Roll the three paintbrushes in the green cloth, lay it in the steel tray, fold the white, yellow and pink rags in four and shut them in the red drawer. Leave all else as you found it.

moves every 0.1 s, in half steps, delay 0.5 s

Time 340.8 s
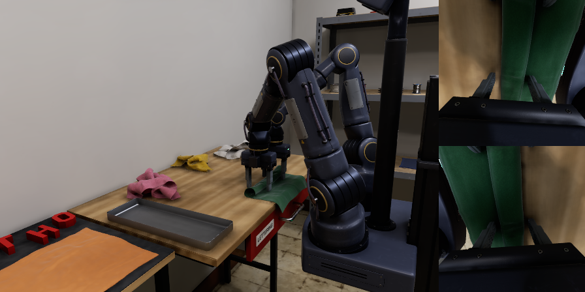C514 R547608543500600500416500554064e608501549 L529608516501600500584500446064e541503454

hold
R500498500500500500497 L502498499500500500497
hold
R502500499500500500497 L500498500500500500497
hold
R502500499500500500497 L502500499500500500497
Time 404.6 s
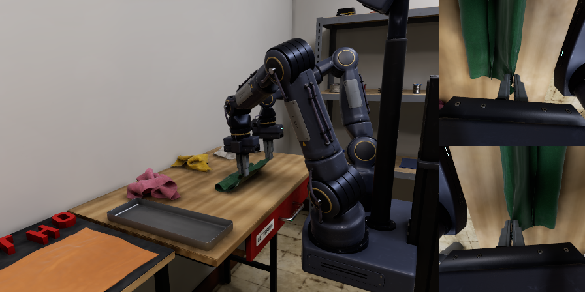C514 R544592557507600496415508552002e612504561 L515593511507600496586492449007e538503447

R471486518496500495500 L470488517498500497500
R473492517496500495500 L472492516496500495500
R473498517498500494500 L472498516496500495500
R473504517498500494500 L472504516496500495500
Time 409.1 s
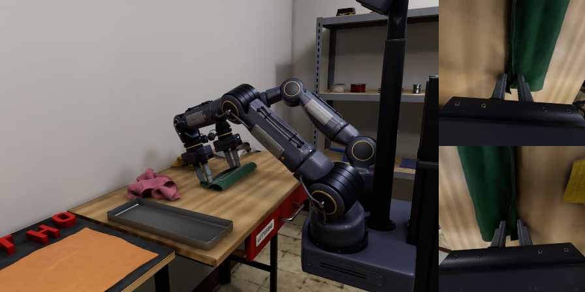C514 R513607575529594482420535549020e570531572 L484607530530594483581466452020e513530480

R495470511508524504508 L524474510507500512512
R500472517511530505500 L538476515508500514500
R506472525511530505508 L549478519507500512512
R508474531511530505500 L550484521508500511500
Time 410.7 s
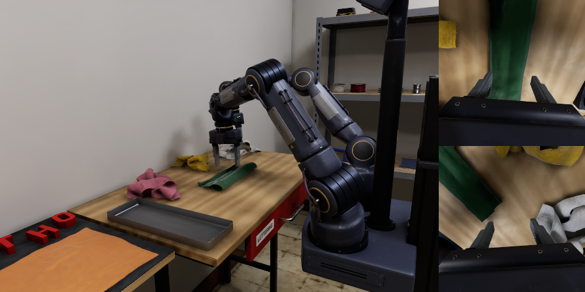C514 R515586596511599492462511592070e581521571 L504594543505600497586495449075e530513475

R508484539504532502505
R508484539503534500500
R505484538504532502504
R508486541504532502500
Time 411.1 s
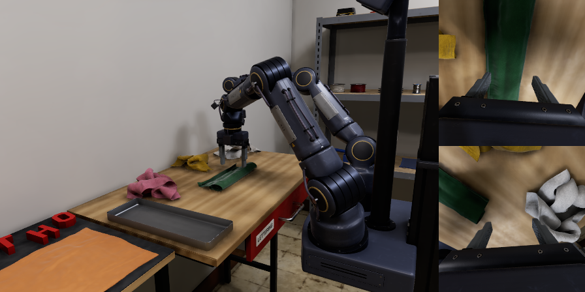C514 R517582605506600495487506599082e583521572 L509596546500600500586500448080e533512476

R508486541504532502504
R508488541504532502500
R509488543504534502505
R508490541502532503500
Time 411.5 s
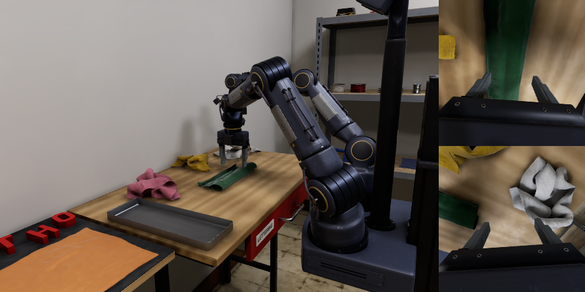C514 R518579613504600496509504599087e582523574 L509595546500600500586500448080e533512475

R507490540504530502500
R504494526503520500500
hold
hold
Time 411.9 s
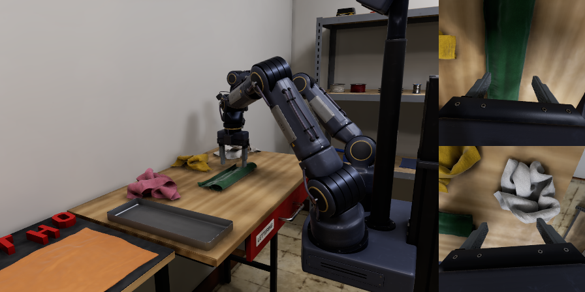C514 R519576623502600498533501594095e580526577 L509595546500600500586500448080e533512475

hold
hold
L499516498500500500496
L497532500
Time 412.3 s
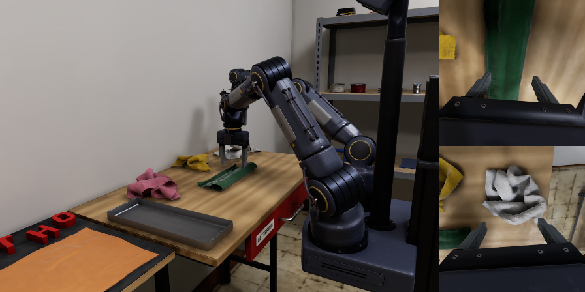C514 R520575631500600499552500585100e578531580 L509595546500600500586500448080e533512475

L497534500500500500494
L500530500
L500526500
L499524498
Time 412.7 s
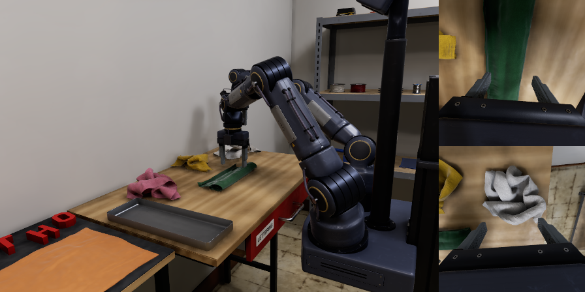C514 R520575631500600499552500585100e578531580 L509596546500600500586500448080e533512475

L500520497
L500518497
L500514497
L500508497500500500497
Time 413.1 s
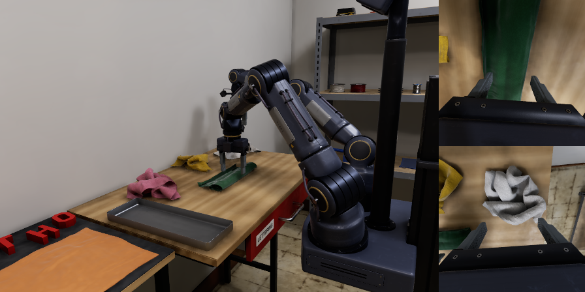C514 R520575631500600499552500585100e578531580 L508603547500600500586500448074e531514478

L502502499
hold
L502498499501500502494
hold
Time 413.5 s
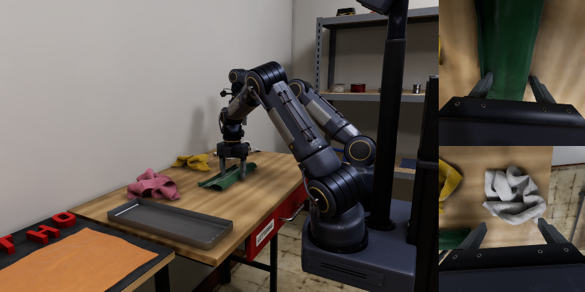C514 R520575631500600499552500585100e578531580 L508608547500600500586500448074e530516479

L500498497500500500494
hold
L500500500500500500494
hold
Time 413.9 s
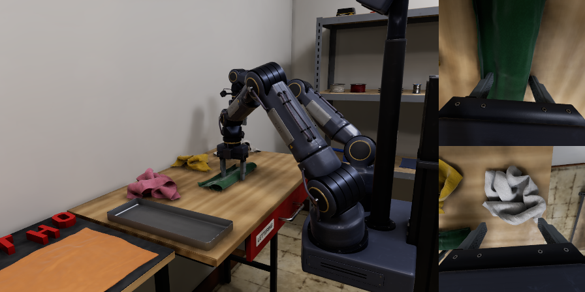C514 R520575631500600499552500585100e578531580 L508609547500600500586500448066e530516480

L500498497500500500496
hold
hold
hold
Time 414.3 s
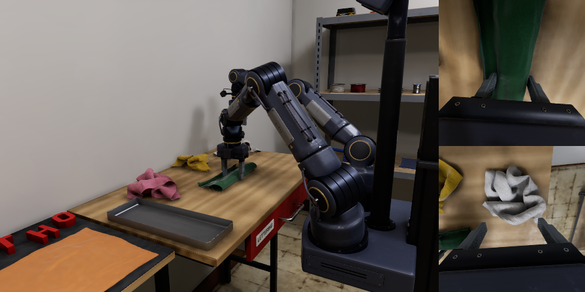C514 R520575631500600499552500585100e578531580 L508609547500600500586500448054e530516479

L502498499500500500494
hold
L502500499500500500494
hold
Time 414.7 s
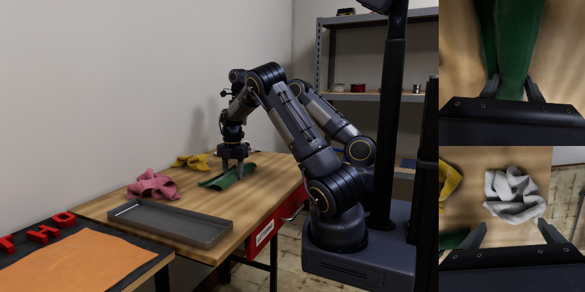C514 R520575631500600499552500585100e578531580 L508609547500600500586500448049e530516480

L500498497500500500494
hold
L500498497500500500494
hold
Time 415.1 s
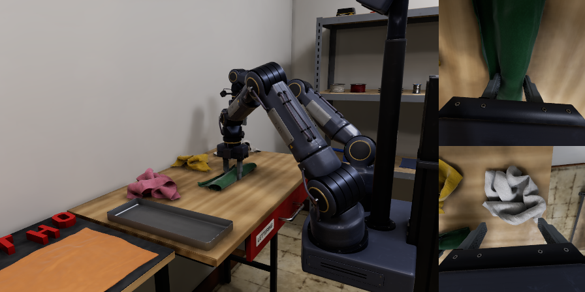C514 R520575631500600499552500585100e578531580 L508608547500600500586500448038e530516480

L502500499501500502494
hold
L500498497500500500494
hold
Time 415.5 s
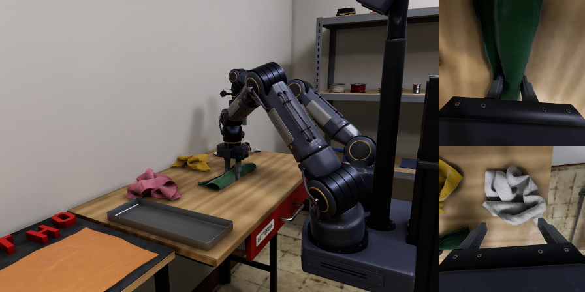C514 R520575631500600499552500585100e578531580 L508608547500600499586500448026e530516480

L499500498500500500494
L500502500500500500494
hold
L500500497502500499494
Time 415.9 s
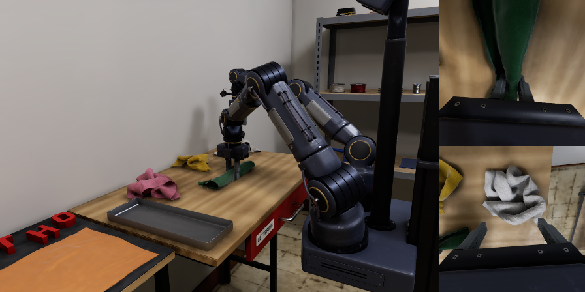C514 R520575631500600499552500585100e578531580 L508608547499600500586500448021e531515479

hold
L500502497500500500500
hold
hold
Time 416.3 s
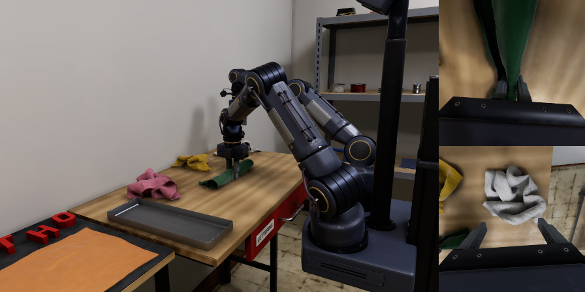C514 R520575631500600499552500585100e578531580 L508608547499600500586500448016e530516480

hold
hold
L502484499
L500468497
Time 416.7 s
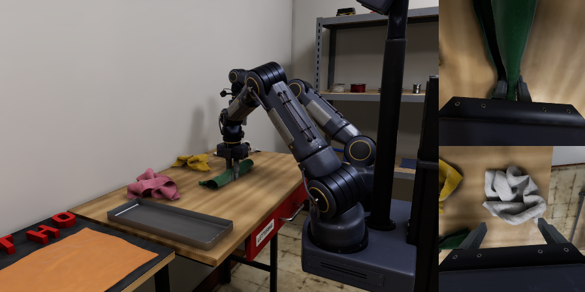C514 R520575631500600499552500585100e578531580 L508608547500600500586500448016e530516479

L502460496
L502460496
L501464494
L500466493500498500500
L499466486500490500500
L498464477500480500500
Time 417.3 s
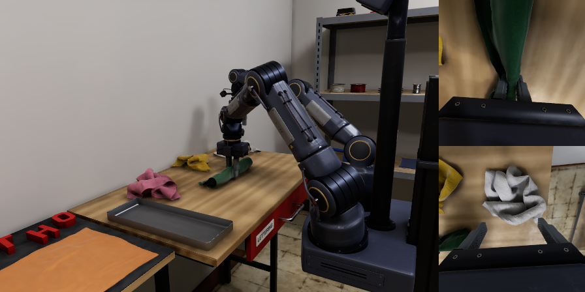C514 R520575631500600499552500585100e578531580 L508604547500600500586500448016e531514478

L493466463500476500500
L487468452500474500500
L484470445500474500500
L482472441500476500500
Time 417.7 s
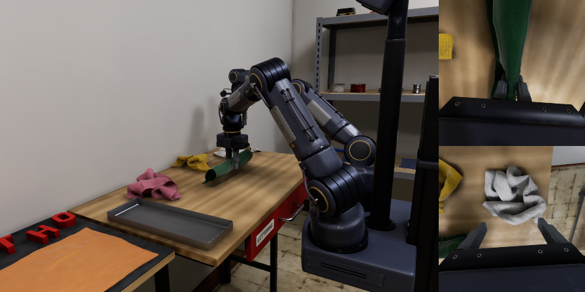C514 R520575631500600499552500585100e578531580 L508598546500600500586500449016e532513476

L481478440500476500500
L480484443500474500500e514486465
L479490444500472500500
L479494448500472500500
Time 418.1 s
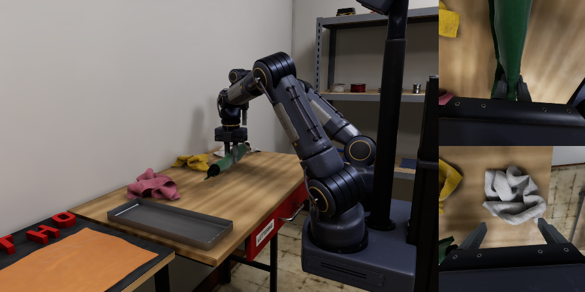C514 R520575631500600499552500585100e578531580 L506590539500600500593500464016e534509469

L477496448498472501500
L476496446498472501500
L477496445500470500500
L477496445500470500500
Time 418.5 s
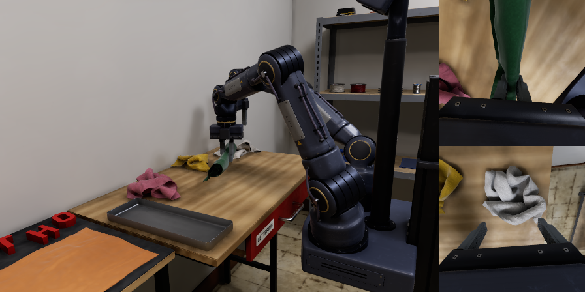C514 R520575631500600499552500585100e578531580 L502586526500600500598500482016e537505459

L476496446500472500500
L474498444500472500500
L474498444500472500500
L473496443500470500500
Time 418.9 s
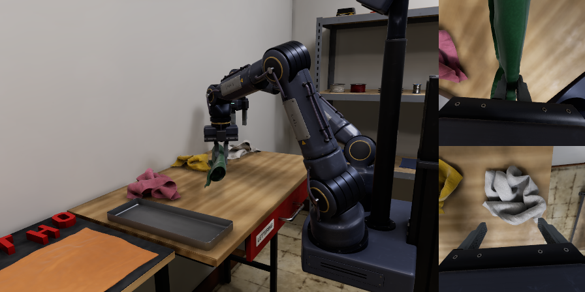C514 R520575631500600499552500585100e578531580 L496585514500600500600500507016e539503450

L474496447500472500500
L474498447498472501500
L475498449498472501500
L475498449500470500500
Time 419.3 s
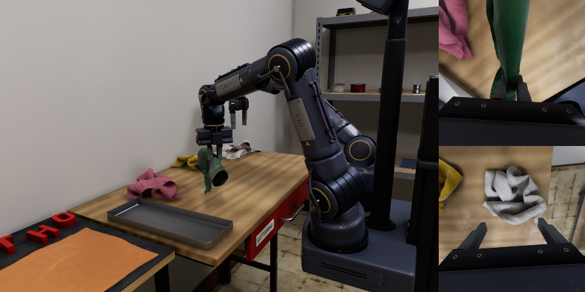C514 R520575631500600499552500585100e578531580 L492585504500600500597500525016e540503446

L475498452501472502500
L475498452500472500500
L475500456500476500500
L475504459500482500500
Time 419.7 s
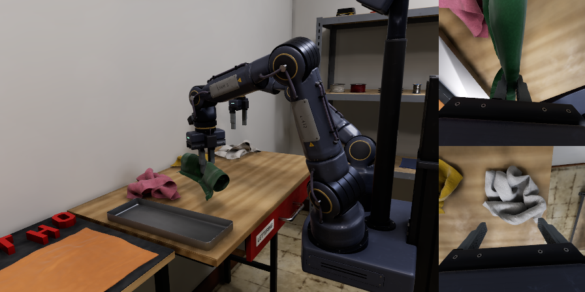C514 R520575631500600499552500585100e578531580 L485584490500600500588500548016e541503440

L475506459498484501500
L473510460498484501500
L473514463501484502500
L474518464501482502500
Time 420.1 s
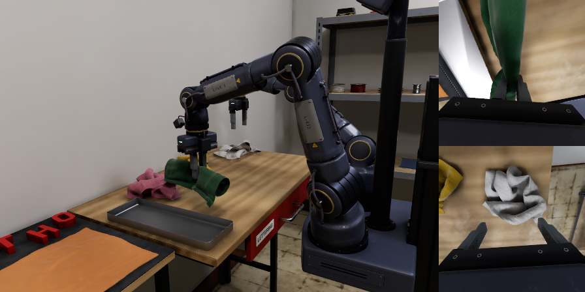C514 R520575631500600499552500585100e578531580 L480584481500600500577500564016e541503438

L474520464500482500500
L474520467500484500500
L475522466500484500500
L478522469500484500500
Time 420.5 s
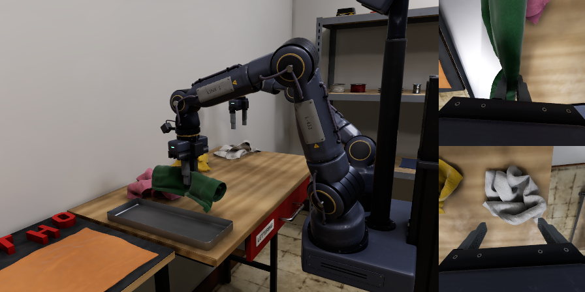C514 R520575631500600499552500585100e578531580 L474586473500600499568500574016e540503437

L484512482
hold
hold
hold
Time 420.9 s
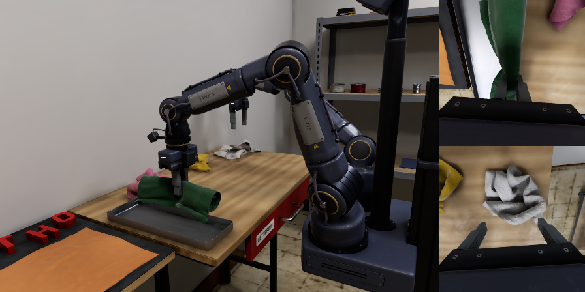C514 R520575631500600499552500585100e578531580 L468590465500600500558500582016e536505438

hold
hold
hold
L503514500
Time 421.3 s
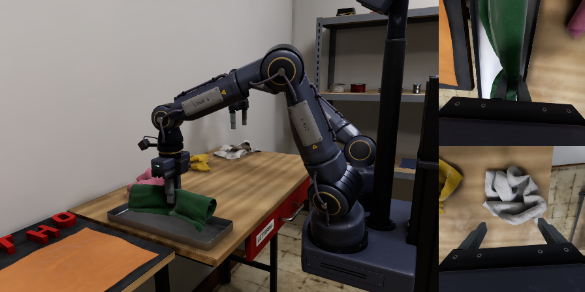C514 R520575631500600499552500585100e578531580 L464594461500600500552500586016e534506439

L504528499
L504530499
L502526499
L499522496
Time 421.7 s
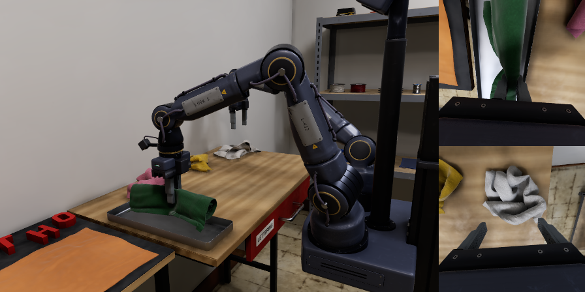C514 R520575631500600499552500585100e578531580 L464594461500600500552500585016e534506439

L497520492
L495518486
L493516483
L491512481
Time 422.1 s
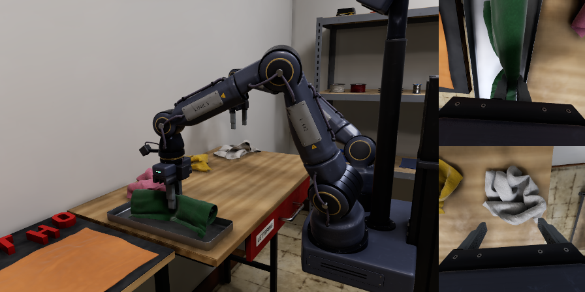C514 R520575631500600499552500585100e578531580 L464598461500600500552500585016e532506440

L493510483
L491508484
L492508486
L493506488
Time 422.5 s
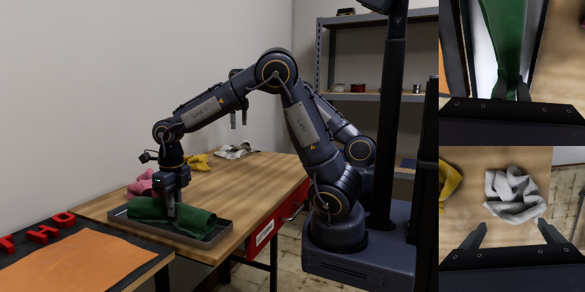C514 R520575631500600499552500585100e578531580 L463603459500600500552500585016e530507441

L495504489
L497502490
L499502491
hold
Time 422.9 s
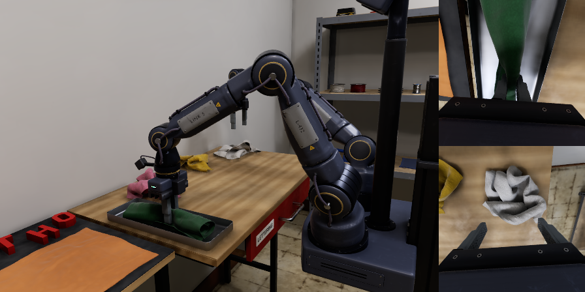C514 R520575631500600499552500585100e578531580 L461606456500600500552500585016e528509441

hold
hold
L502502499500500500507
hold
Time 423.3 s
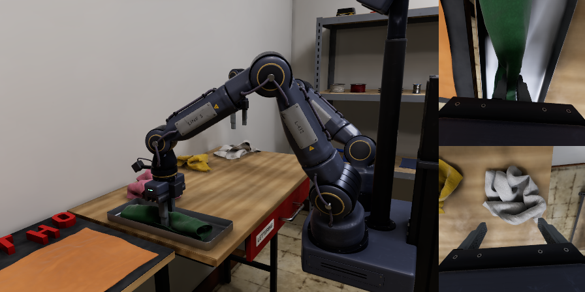C514 R520575631500600499552500585100e578531580 L460607453500600500552500585016e527509441

L502504499500500500510
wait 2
L503498498
L503498498500500500507
L502498499
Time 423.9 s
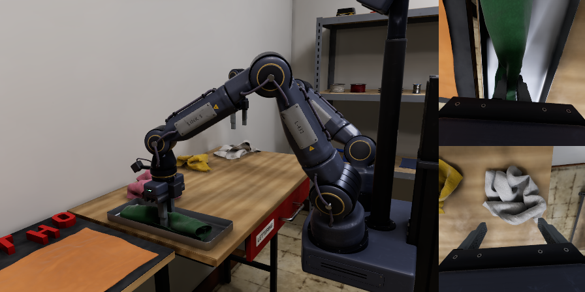C514 R520575631500600499552500585100e578531580 L460607453500600500552500585017e527509441

L502498499500500500505
hold
L503498500500500500507
hold
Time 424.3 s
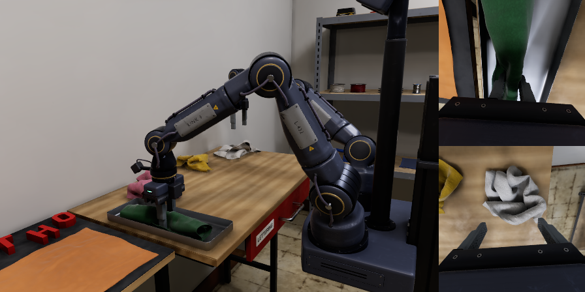C514 R520575631500600499552500585100e578531580 L460608453500600500552500585032e526509441

L501494502
L500482500
L503470500
L503464500
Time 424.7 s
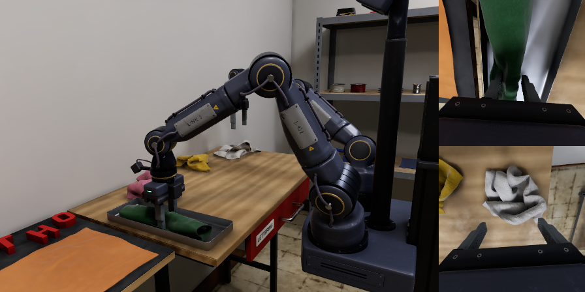C514 R520575631500600499552500585100e578531580 L460608453500600500552500586044e526509441

L503464500500500500503
L502464503
L507464502500500500511
L516462498
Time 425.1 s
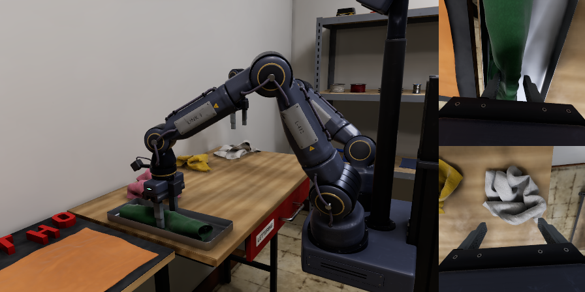C514 R520575631500600499552500585100e578531580 L460605453500600500552500585045e527509440

L524462495500500500513
L525462494
L525460494500500500507
L526460496
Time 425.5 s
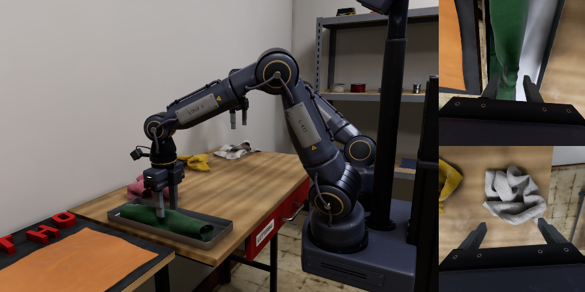C514 R520575631500600499552500585100e578531580 L460597454500600500552500585050e531507439

L522468496
L513482498
hold
L502500499
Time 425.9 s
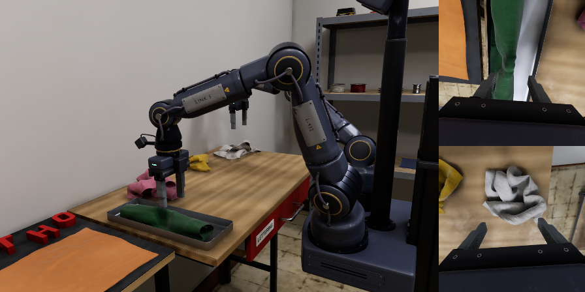C514 R520575631500600499552500585100e578531580 L464589453500600500552500586069e536505436

hold
hold
L513504491504500505504
L526508481505500511508
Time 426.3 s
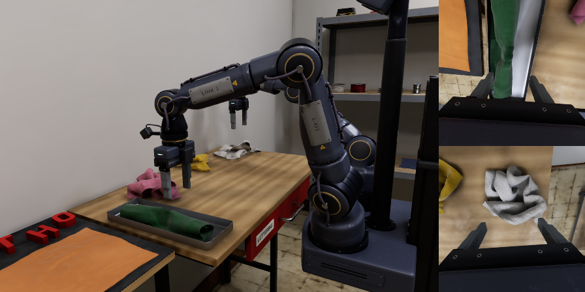C514 R520575631500600499552500585100e578531580 L468584452500600500552500585070e541504432

L532508476507500512500
L531508478505500511511
L530510476507500510500
L530510476507500510504
L531510478505500511500
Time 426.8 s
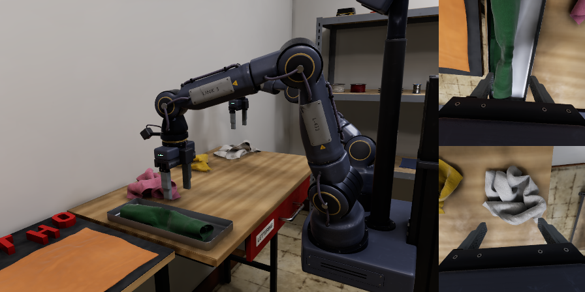C514 R520575631501600499552500585100e578531580 L469585452499600501552500585070e542503431

L531510478507500512504
L530508476508500511500
L531508478507500510504
L529510479505500511500e543512464
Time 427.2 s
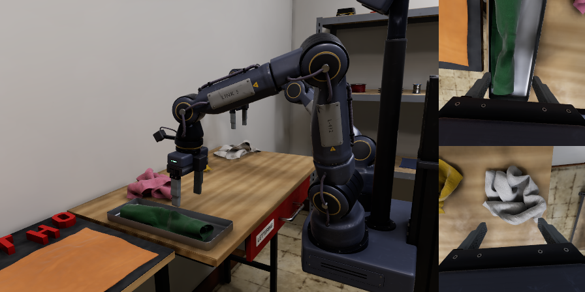C514 R520575631500600499552500585100e578531580 L475587447490599506552500585081e552503422

L531510478505500511503
L531508478507500510500
L530510476507498510504
L530510476505500511500
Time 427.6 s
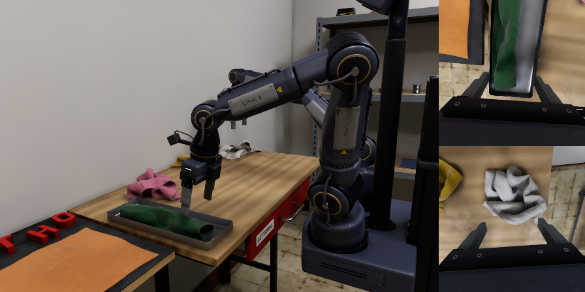C514 R520575631500600499552500585100e578531580 L482590441481597512552500585093e565504412

L527508480505500511500
L519504489
L506502495
hold
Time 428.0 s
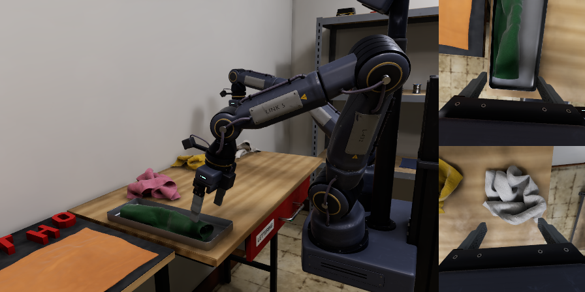C514 R520575631501600499552500585100e578531580 L488592437474595516552500585096e573507407

hold
L481488511496500495494
L459478522495500489500
L451480528492500486500
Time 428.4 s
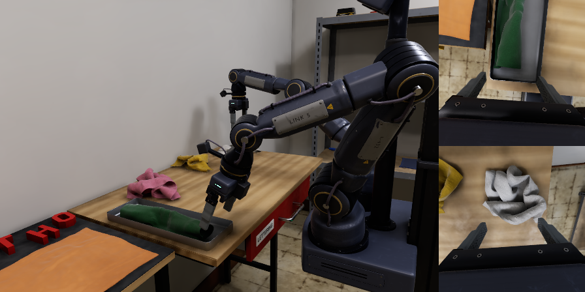C514 R520575630500600499552500585100e578531580 L493594433467593519551500586100e582510402

L454486529492500486494
L456490527491500487500
L456492525491500487494
L454494526492500486500
